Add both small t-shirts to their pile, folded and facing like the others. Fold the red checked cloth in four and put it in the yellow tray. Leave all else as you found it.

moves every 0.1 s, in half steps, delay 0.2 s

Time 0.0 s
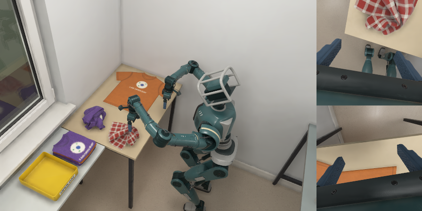C544 R546876643500600499468499405110e593832702 L488856569500600500533500594110e530812507

hold
E510499
E535496
E568491
E600487
E620485
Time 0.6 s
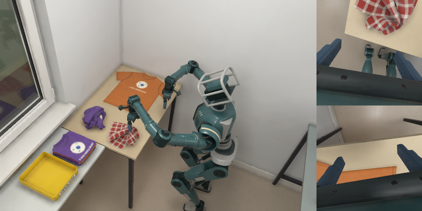C544 R546876643500600499468499405110e593832702 L488856569500600500533500594110e530812507

E624485
E610486
E580490
hold
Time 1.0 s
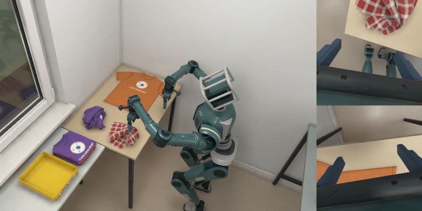C544 R546876643500600499468499405110e593832702 L488856569500600500533500594110e530812507

hold
hold
hold
hold
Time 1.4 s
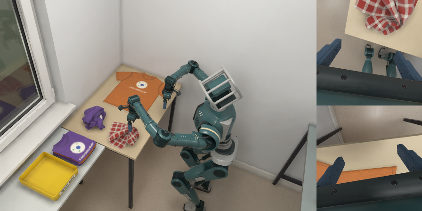C544 R546876643500600499468499405110e593832702 L488856569500600500533500594110e530812507

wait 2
E494501
E472504
E440508
E407513
E381517
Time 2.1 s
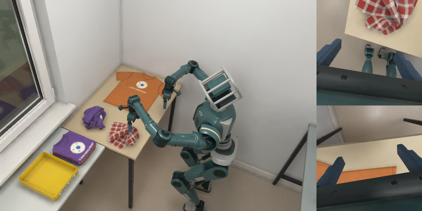C544 R546876643500600499468499405110e593832702 L488856569500600500533500594110e530812507

E369519
E372519
E390516
E422512
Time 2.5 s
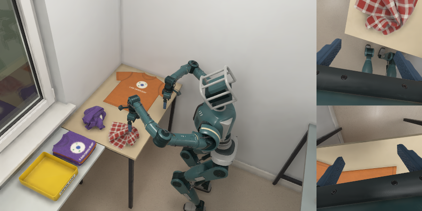C544 R546876643500600499468499405110e593832702 L488856569500600500533500594110e530812507

hold
hold
hold
hold
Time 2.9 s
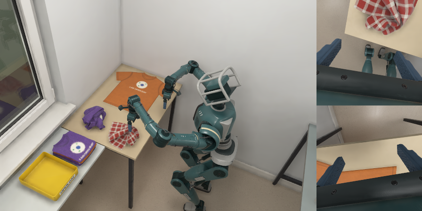C544 R546876643500600499468499405110e593832702 L488856569500600500533500594110e530812507

hold
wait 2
B502501499
B507505494
B515512487
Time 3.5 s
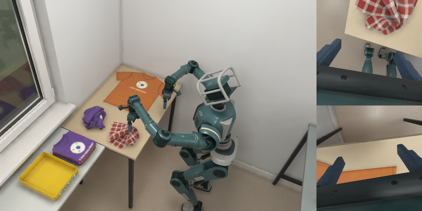C544 R546876643500600499468499405110e593832702 L488856569500600500533500594110e530812507

B523519480
B530524474
B536527469
B540530466
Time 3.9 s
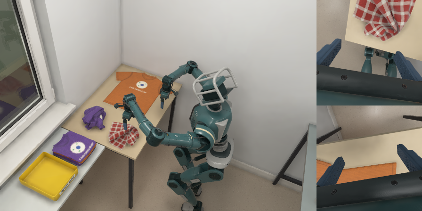C544 R540876644500600499463499407110e590832701 L479856572500600500537500593110e521812508

B543533464
B544533463
B542532464
B539530466
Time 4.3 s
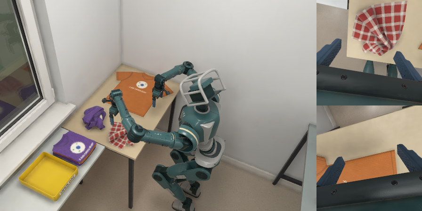C544 R528876646500600499455499411110e582833698 L460856580500600500546500589110e494812513

B535527469
B529522475
B522517481
B514511487
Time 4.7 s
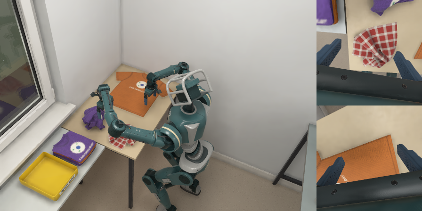C544 R514876649500600499446499416110e574833696 L440856591500600500555500584110e466812521

B506505494
hold
hold
hold
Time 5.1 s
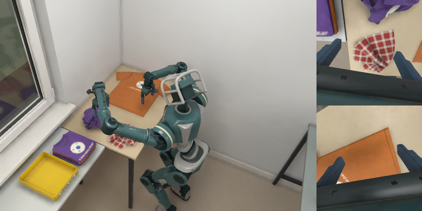C544 R509877651500600499443499418110e570833695 L432856596500600500558500581110e456812525

hold
R509500535503514500494 L520502520500514500494
R517500569504528501488 L541504542500528500488
R522502583504534501500 L551506552500534500500
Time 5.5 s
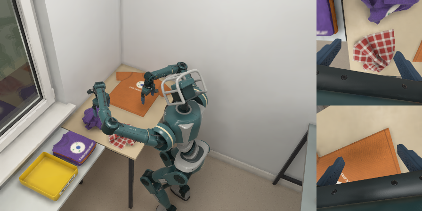C544 R510876652500600499442500419110e570832695 L433856596500600500559500581110e456812525

R521504580504534501494 L549510548500534500494
R520504579506534499500 L546516546500534500500
R521506580506534499494 L547518547500532500494e503498538
R519508580506534499500 L547520547500532500500e505498539
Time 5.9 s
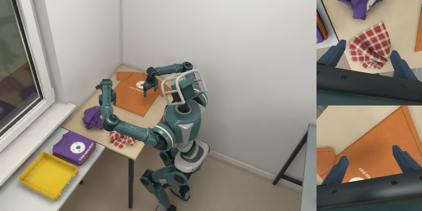C544 R514877669500600503423502436092e581834698 L444858607500600500577500564093e456812532

R518508578504532501494 L546522546500534500494e505504539
R518506578506532499500 L546526546501534498500e504510541
R520506576507534501494 L546528546501532498494e505510542
R518508575507534501500 L544530544500532500500
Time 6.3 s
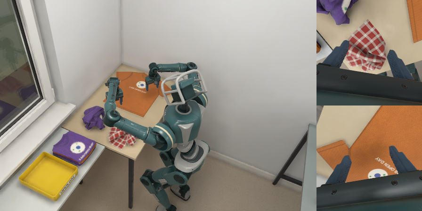C544 R518878684501600506411503454080e590835699 L452862616499600500589501545081e457813541

R518512575504534501494 L544530544500534500494
R518512575504534501500 L545532543500534500500
R518512575507532501494 L545534543500532500494
R516512573507532501500 L545534543500532500500
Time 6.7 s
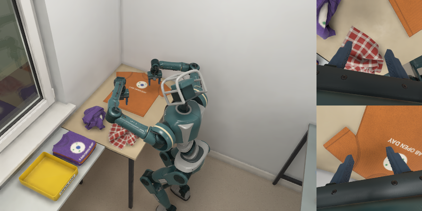C544 R522880701503600509402505479068e595836699 L462868626500600500598500522069e458815550

R516514573506534499494e506498499 L542534543501534498494
R518516572504534501500 L542538543501534498500
R516520571506532502494 L544542542500532500494e518518545
R516530571508532503500 L544550542500532500500e520524546
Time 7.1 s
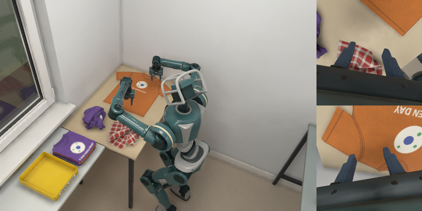C544 R526884719506599512400505507056e597837699 L473877636500600500600500493057e461820560

R516536568508532503494 L542558540502534501494e520530546
R514540567508532503500 L541564539502534501500e521536544
R514540564505530504500 L540560536500532500500e524534541
R509526540503520502500 L524538521500518500500
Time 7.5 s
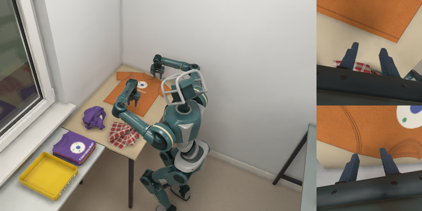C544 R529890734507599515405502532044e596838699 L483888645500600500595500468045e465825571

L508514506
R498498499 L500500500
hold
R500504503 L500502500
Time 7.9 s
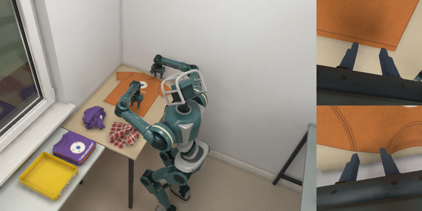C544 R530895741508599515410500543044e594840700 L487895649500600500591500458045e468830577

R501516506 L498516499
R500528510 L497530498
R502536514500498500500 L496538499
R502538517 L497538498
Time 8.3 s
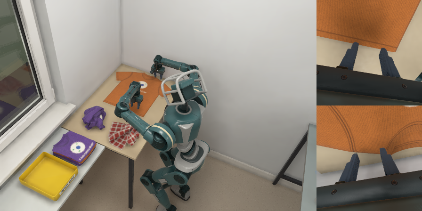C544 R531897742508598516410500543044e594841700 L487897649500600500591500458045e468831577

R502536517 L497538498
R500534513502498501500 L497536498
R499520507 L498522499
hold
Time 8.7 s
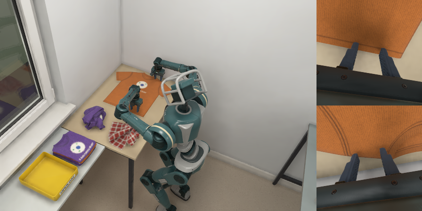C544 R531904745507599515409500542044e593844700 L486904648500600500591500458045e468835577

L500500500
R500500500
hold
R500502500 L500502500
R502506501 L500506500
R502508501 L500508500
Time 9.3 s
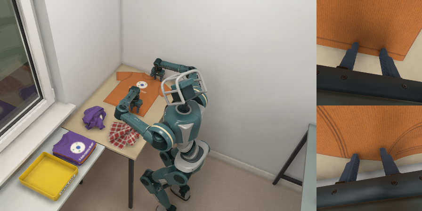C544 R531907746507598516409499541044e592845699 L486907648500600500591500458045e468837577

R500506500 L500506500
R500506500 L500506500
R502506501 L500506500
R500508503 L500508500
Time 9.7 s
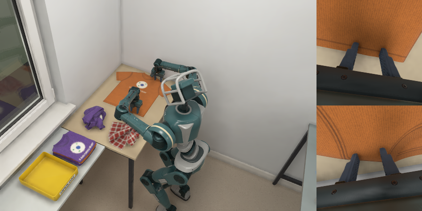C544 R531908746507598516409499541044e592845699 L486909648500600500591500458045e468838577

R500508503
R500508500
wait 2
R502508501498500499494 L500508500501500498494
L500506500
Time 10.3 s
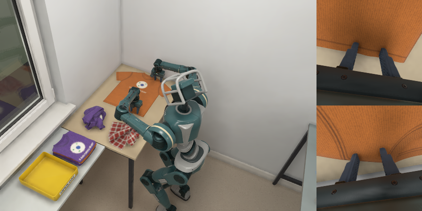C544 R531909746507598516409499541044e592845699 L486909648500600500591500458045e468838577

hold
hold
R500508500501500498496 L500508500497500500496
L500506500
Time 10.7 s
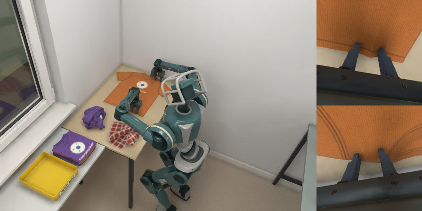C544 R531909746507599516409499542038e592846699 L486909648500600501591500458039e467838576

R502508501500500500496 L500506500500500500495
hold
hold
L500508500
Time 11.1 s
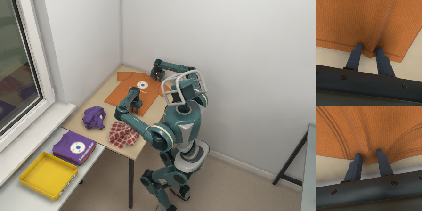C544 R531909746507598517409499542031e592845699 L486909648500600500591500458030e468838577

R502510501498500499495 L500508500498500499495
hold
R500508500 L500506500
hold
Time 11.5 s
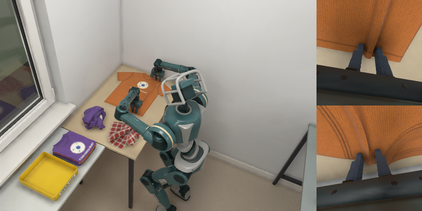C544 R531909746507598516409499542026e592846699 L486909648500600501591500458025e468838577

R502508501501500498496 L500508500500500500496
hold
R502510501500500500495 L498506499500500500495
hold
R503508500
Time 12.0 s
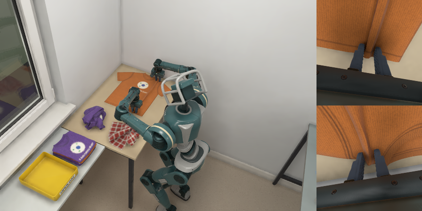C544 R531909746507598517409499542022e592846699 L486909648500600501591500458022e468838577

hold
R502508501498500499495 L500508500498500499496
hold
hold
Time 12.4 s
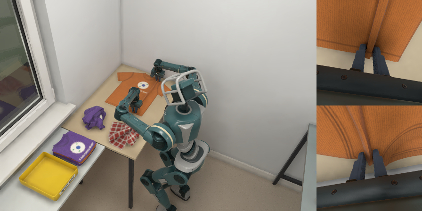C544 R531909746506598517409499542013e592846699 L486909648500600501591500458013e467838577

L501506498
R500510500501500498494 L501506498499500502493
R500510500501500498494 L500508500500500500494
R503508500 L500508500500500500495
hold
